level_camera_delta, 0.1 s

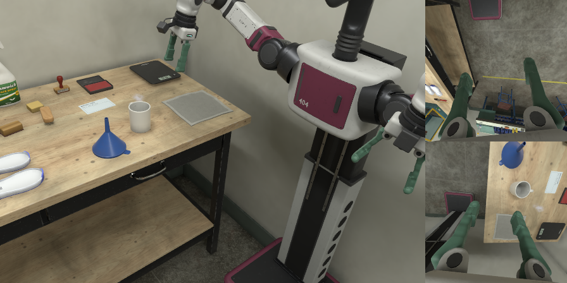R -83 471 1090, -20 98 -2, -52 -9 85, 63. L 387 464 591, -16 98 7, 78 17 -60, 100. Camera 792, 4 57 82, 100 -7 0

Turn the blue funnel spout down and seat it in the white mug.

R462531499497507513486 L490501494507487509500
